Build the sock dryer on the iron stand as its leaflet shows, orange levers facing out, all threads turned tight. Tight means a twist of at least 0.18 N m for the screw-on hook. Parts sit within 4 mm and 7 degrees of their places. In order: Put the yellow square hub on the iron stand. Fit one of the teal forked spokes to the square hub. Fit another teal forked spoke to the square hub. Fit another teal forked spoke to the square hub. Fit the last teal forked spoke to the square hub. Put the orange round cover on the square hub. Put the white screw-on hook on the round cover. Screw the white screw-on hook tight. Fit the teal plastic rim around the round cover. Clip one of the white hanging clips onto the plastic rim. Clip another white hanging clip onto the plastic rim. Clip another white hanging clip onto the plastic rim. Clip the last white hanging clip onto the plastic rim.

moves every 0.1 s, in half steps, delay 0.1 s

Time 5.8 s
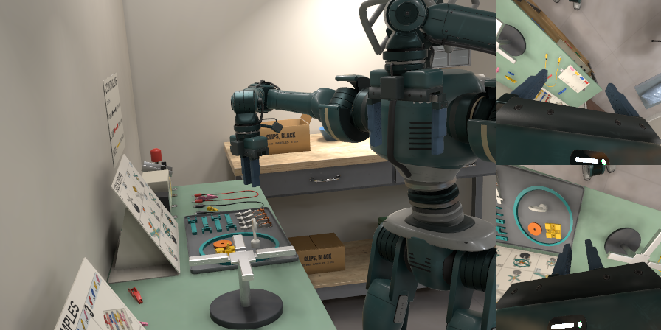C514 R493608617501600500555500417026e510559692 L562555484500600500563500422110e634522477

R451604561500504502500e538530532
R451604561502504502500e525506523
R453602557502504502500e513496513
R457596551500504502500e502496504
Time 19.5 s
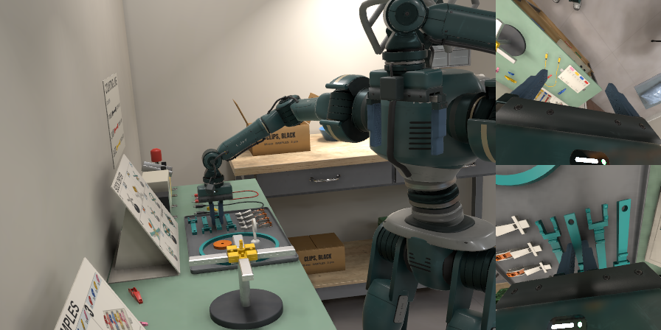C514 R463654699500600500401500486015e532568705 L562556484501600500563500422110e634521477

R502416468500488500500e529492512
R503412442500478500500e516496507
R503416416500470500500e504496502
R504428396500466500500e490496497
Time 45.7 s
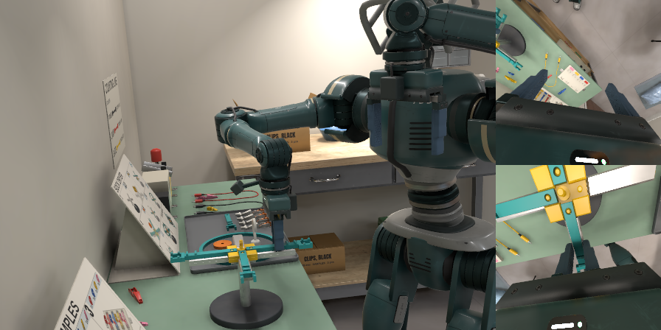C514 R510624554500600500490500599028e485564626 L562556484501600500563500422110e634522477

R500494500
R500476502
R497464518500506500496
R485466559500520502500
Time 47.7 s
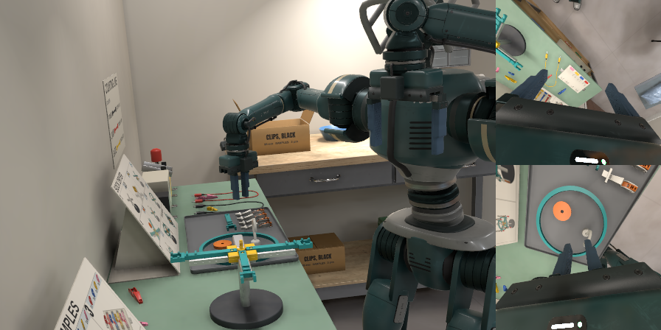C514 R486622653499600499577501564025e538557708 L562555484500600500563500422110e634521477

R471528622502532500500e539498510
R471534620500532500500e526506506
R471538618500534500500e514506503
R473546616502536500500e498506500
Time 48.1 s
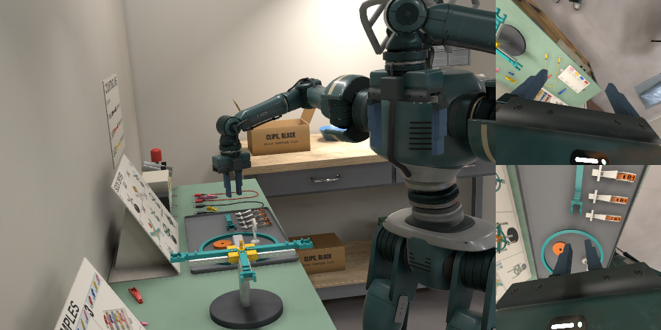C514 R478630683500600499591500541025e548556710 L562555484500600500563500422110e634521477

R474556606502534500500e488514499
R477570589500530502500e474514498
R482576567500524502500e467514492 Le498500500
R490566535e469514492
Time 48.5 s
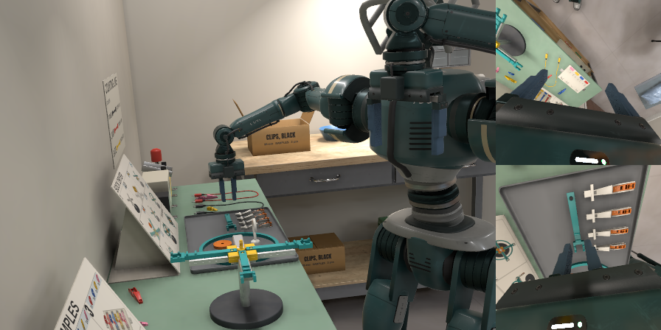C514 R474641703500600499598500520025e545559710 L562556484500600500563500422110e634522477

R495546510
R498522500
hold
R500500498500502500500
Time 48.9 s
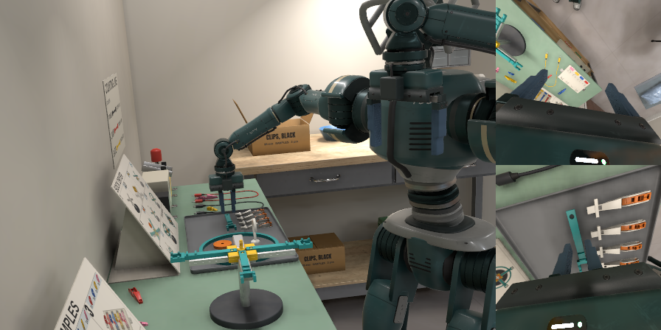C514 R472651708499600500599501514025e540561709 L562556484501600500563500422110e634522477

hold
hold
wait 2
R498514502
R496528504500498498500
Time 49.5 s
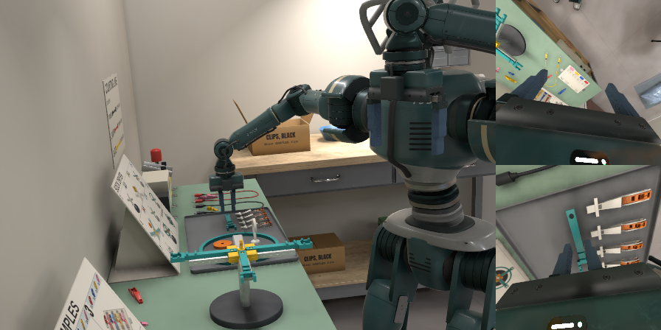C514 R472651707499600500599501514025e540561708 L562555484501600500563500422110e634522477

R496530502
R498526500
R502520500
R502514500
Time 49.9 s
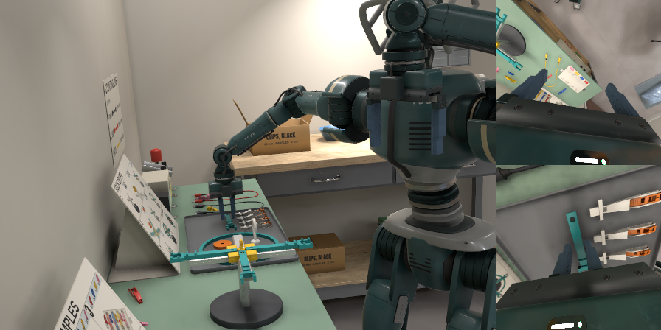C514 R472657708500600500599500515025e536562707 L562556484501600500563500422110e634522477

R500508500
hold
hold
hold
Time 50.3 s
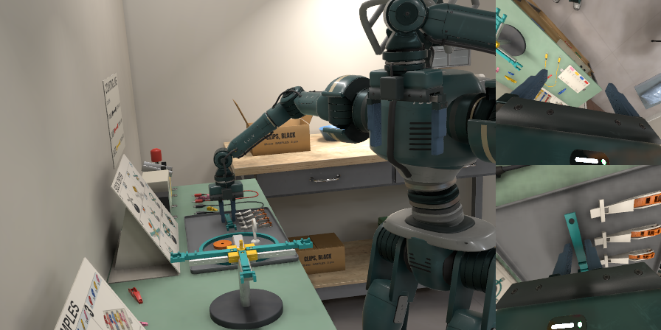C514 R472659708500600500599500514025e535562707 L562556484501600500563500422110e634522477

R500500500500500500475
hold
hold
hold
hold
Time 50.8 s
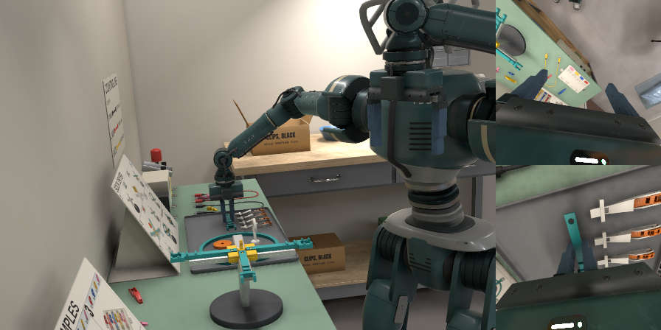C514 R472659708500600500599500514015e535562707 L562556484501600500563500422110e634522477

hold
R500490500
R500472500
R502446492500494500500e529494510
R503422478500484500500e541488514
R505412454500466500500e537484512
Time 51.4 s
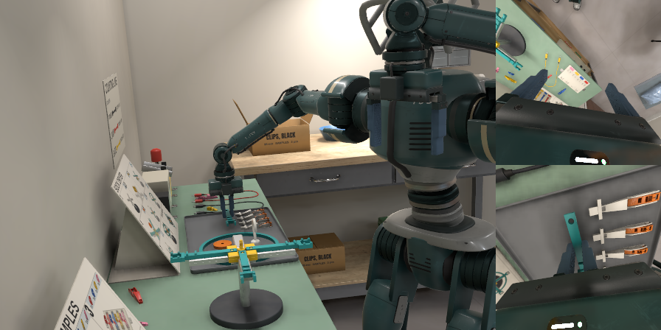C514 R472651707500600500598500518015e541560709 L562555484501600500563500422110e634522477

R508414423500442500500e527484508
R508426399500428500500e512486503 Le502496500
R511438385500424500500e498492498
R513450379500422498500e484496495
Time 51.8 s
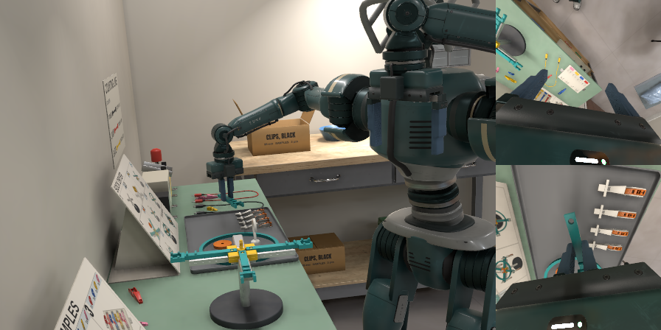C514 R473635692499600500586500552015e545557710 L562556484501600500563500422110e634521477

R511458377500422498500e469498492
R511464375500422498500e455502487
R511468373500424500500e445504481
R513470373498424500500e436506476
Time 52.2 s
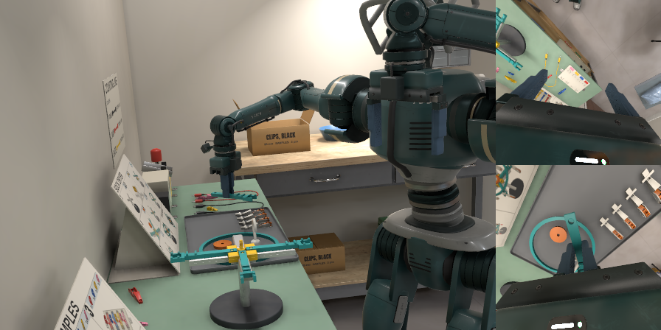C514 R476625666500600501543500590015e539557708 L562556484501600500563500422110e634521477

R513474371498424498500
R511478371500426498500
R511482371500426500500
R513482371500424500500
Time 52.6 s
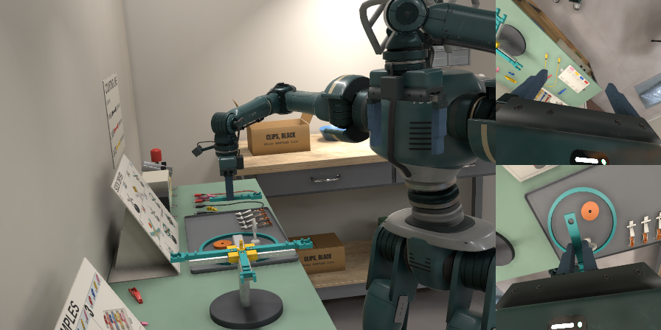C514 R480619638500600500487500599015e522558701 L562555484501600500563500422110e634521477

R513484371500424498500
R513488371500422498500
R513490371498422500500
R511492371498420500500e428498392
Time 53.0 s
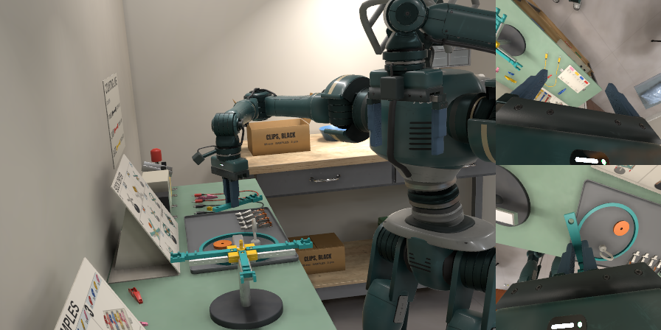C514 R483616610500600501435500576015e502559683 L562556484501600500563500422110e634521477

R511494371500418500500e437494383
R511498375500418500500e449494383
R511504383500418500500
R509512409498434500500
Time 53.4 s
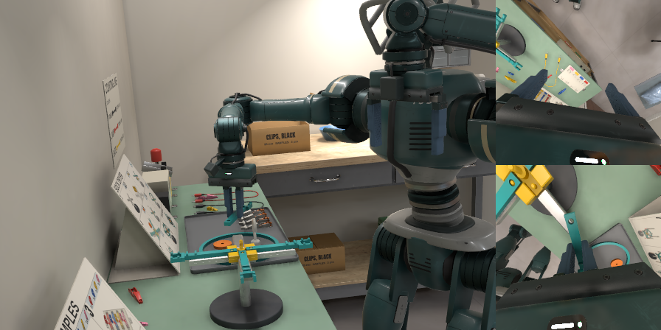C514 R486615582500600501403500525015e489559658 L562556484501600500563500422110e634521477

R505524444498460500500
R502522474500480500500
R502512492
hold
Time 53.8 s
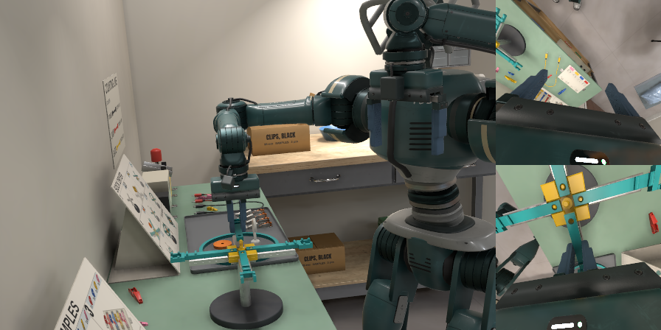C514 R488619568500600501401500489015e485561644 L562555484501600500563500422110e634521477

hold
hold
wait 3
R498508500498500498500
R498518500
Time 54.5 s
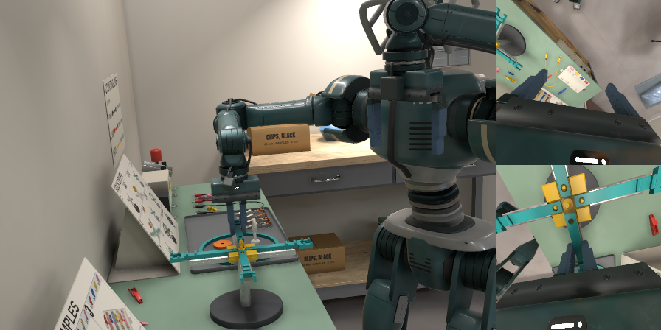C514 R487619568500600500401500489015e486561645 L562556484501600500563500422110e634521477

R500520502
R500516500
R500514500
R500512500
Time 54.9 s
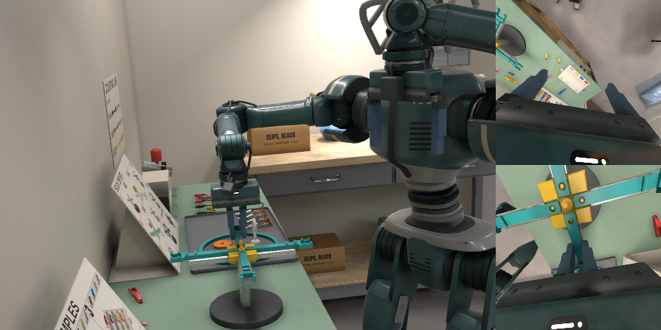C514 R487623568501600500401501489015e486562645 L562556484501600500563500422110e634521477

hold
R500502500
hold
hold
R500500500500500500514
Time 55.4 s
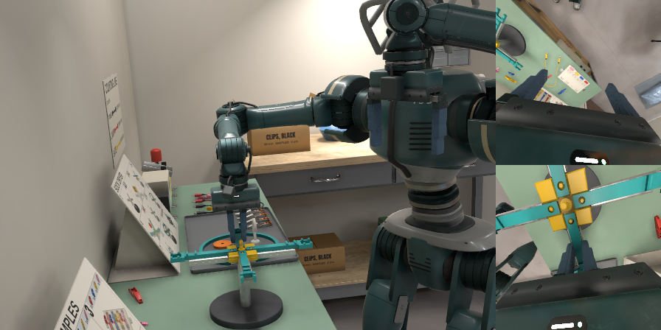C514 R487624568501600500401501489015e486563645 L562555484501600500563500422110e634521477

hold
hold
R500500500
R500490500
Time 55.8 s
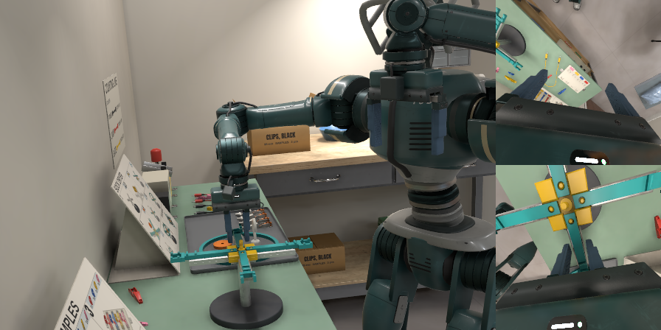C514 R487624568501600500401501489029e486563645 L562556484501600500563500422110e634521477

R500472500
R497460520500514500540
R489460555498536500540
R481468589500554500537
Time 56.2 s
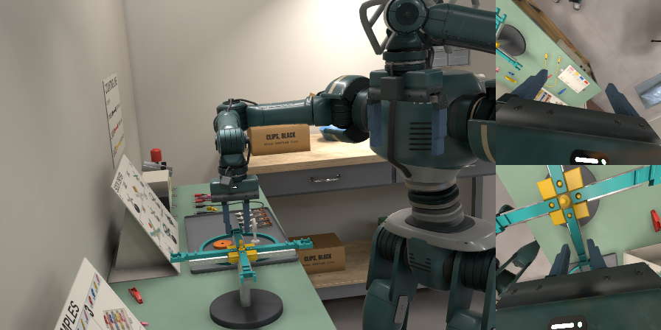C514 R486617574500600499400500502042e487560651 L562556484501600500563500422110e634521477

R478480609500562500500
R479492617500562500500
R477500620500562500500
R477506620502562500500
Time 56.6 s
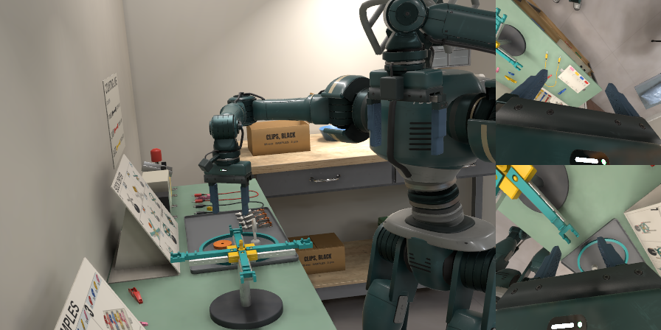C514 R482614595500600499409501541070e493560668 L562556484501600500563500422110e634521477

R477512620502562500500
R477520618502560500500
R477528616500558500500
R479536613500558500500
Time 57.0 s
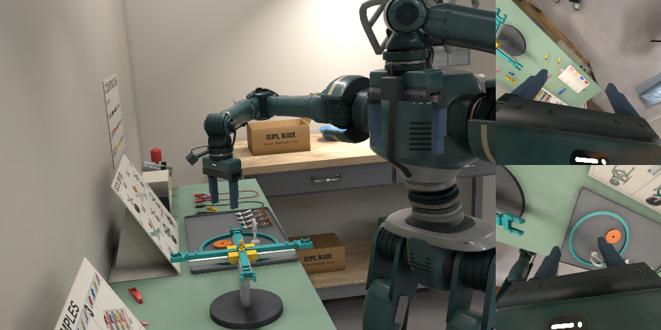C514 R476618620500600499437501578070e507559688 L562556484501600500563500422110e634521477

R478546609500558500500
R480560601502556500500
R481574591502552500500e533500524
R484586571500544500500e515504513
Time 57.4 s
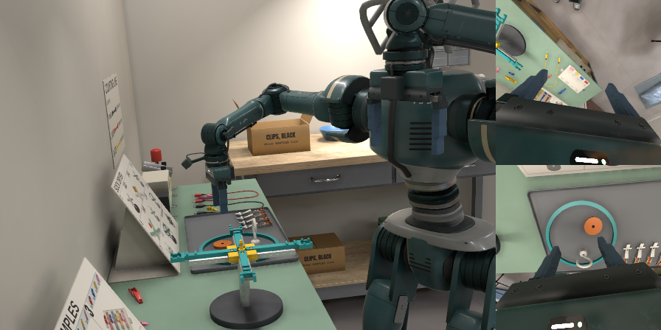C514 R471629643500600500475500597070e520557699 L562555484500600500563500422110e634521477

R489594551500532500500
R494586530500518500500
R499566512500508500500
R500538502
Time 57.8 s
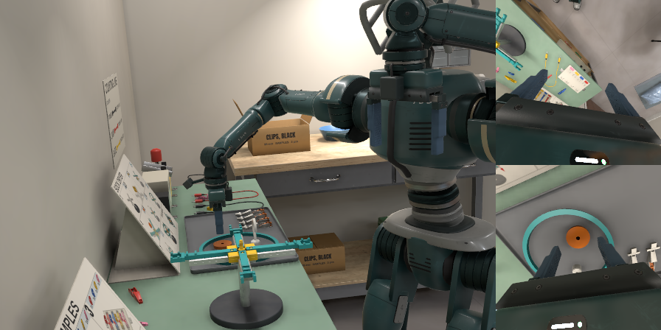C514 R469648653501600499496501600070e520558699 L562556484501600500563500422110e634521477

R500514500
hold
R500500500
hold
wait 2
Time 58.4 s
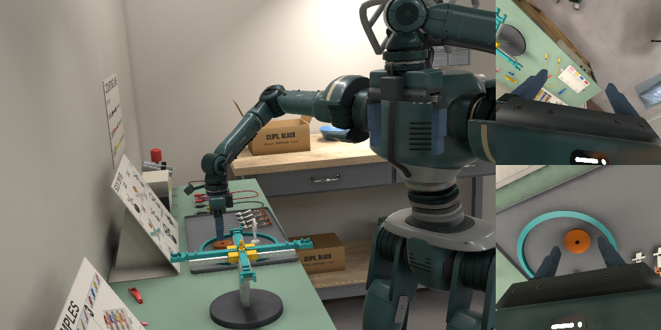C514 R469651653500600499496501600070e518558698 L562556484501600500563500422110e634521477

hold
R504512496502498502500
R508526494
R506530494
R502526498
R500520500
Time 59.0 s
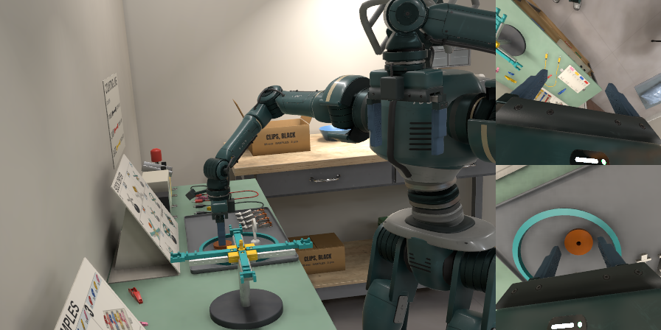C514 R470656652500600500495500600070e517559697 L562556484501600500563500422110e634521477

R500514500
R500508500
hold
hold
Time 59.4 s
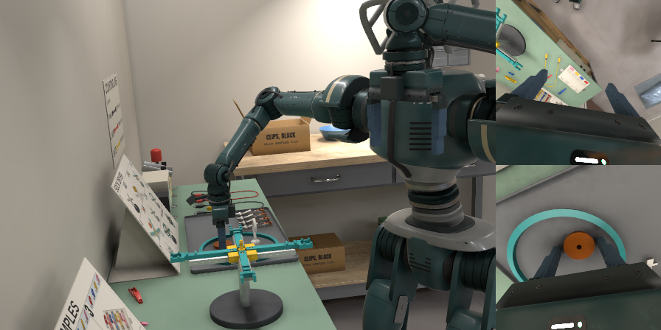C514 R470659652500600500495500600070e515560696 L562556484501600500563500422110e634521477

hold
R500500500500500500460
R500500500500500500460
R500500500500500500460
R500500500500500500460
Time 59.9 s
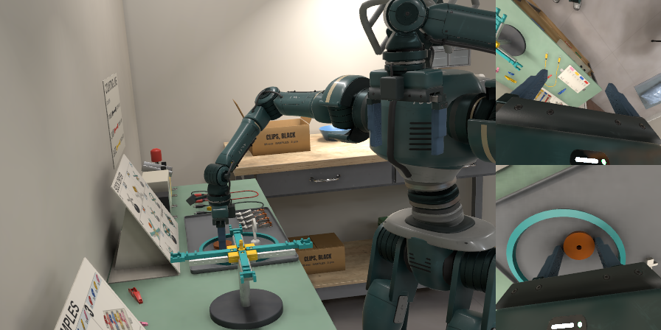C514 R470659652500600500495500600055e515560696 L562556484501600500563500422110e634521477

R500500500500500500490
R500500500500500500490
R500490500500500500490
R500472500
R500448496
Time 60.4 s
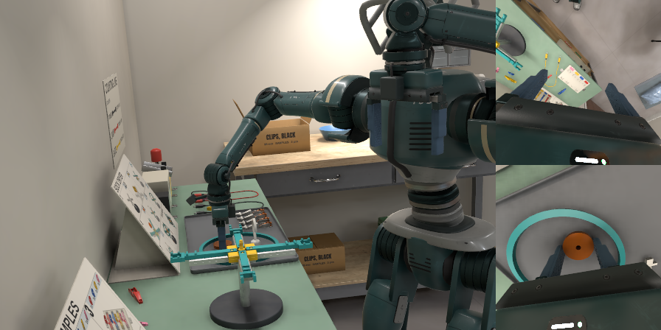C514 R470658652500600500495500600054e515560696 L562556484501600500563500422110e634521477

R501424486
R506408468
R511404443
R513410421
